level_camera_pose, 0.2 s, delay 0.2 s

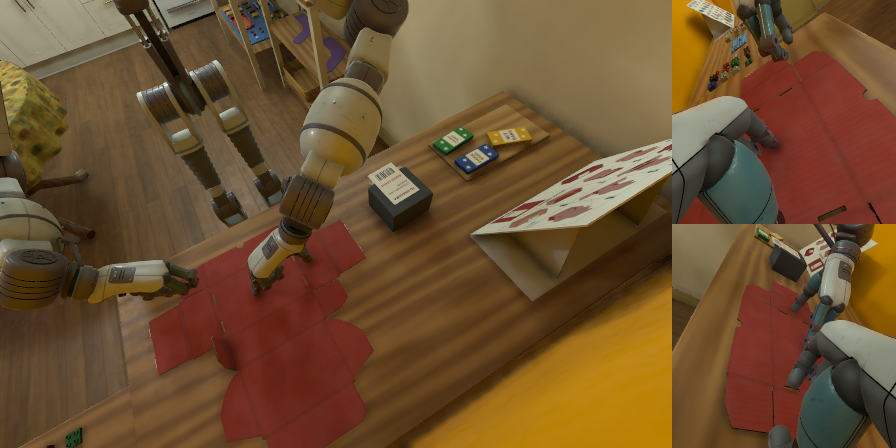R -449 646 233, 10 99 1, 98 -10 17, 30, tips 24 23 135, 24 93 136, 9 54 93. L -209 671 274, 2 100 -1, 83 -1 55, 86, tips 21 14 151, 21 -130 152, 9 -54 93. Base. Camera 688, -10 85 52, 99 11 0
R388661308510599501598490517030t500500500i500500500m500500500 L448668318502600499583499555086t500500500i500500500m500500500 B500500500

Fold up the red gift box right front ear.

R387672309509600501598490516030m499500500 L447672319501600499583500556070t505494502i501495497
